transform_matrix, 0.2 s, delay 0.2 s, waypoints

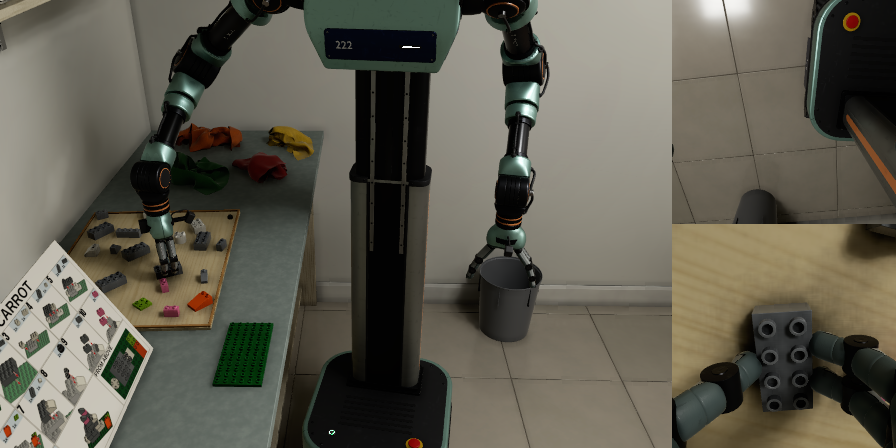R 233 -498 833, 2 2 -100, 81 59 3, 26, tips 0 -21 145, 12 22 146, -12 22 146. L 65 301 787, 0 0 -100, 0 -100 0, 126, tips 0 75 145, 12 -74 147, -12 -74 147. Base. Camera 1447 195 1681, -85 -19 -49, -21 98 -2
right matrix: -0.591 0.807 0.016 0.233 0.807 0.591 0.022 -0.498 0.008 0.026 -1.000 0.833; gripper: 0.026; thumb: 0.000 -0.021 0.145; index: 0.012 0.022 0.146; middle: -0.012 0.022 0.146
left matrix: 1.000 -0.003 -0.003 0.065 -0.003 -1.000 -0.001 0.301 -0.003 0.001 -1.000 0.787; gripper: 0.126; thumb: 0.000 0.075 0.145; index: 0.012 -0.074 0.147; middle: -0.012 -0.074 0.147
base: 0.000 0.000 0.000

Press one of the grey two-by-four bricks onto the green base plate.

right matrix: -0.591 0.806 0.025 0.239 0.807 0.590 0.020 -0.492 0.001 0.032 -0.999 0.856; gripper: 0.011; thumb: 0.000 0.004 0.133; index: 0.012 0.003 0.140; middle: -0.012 0.003 0.139
left matrix: 1.000 -0.003 -0.003 0.065 -0.003 -1.000 0.000 0.301 -0.003 0.000 -1.000 0.787
base: 0.000 0.000 0.001
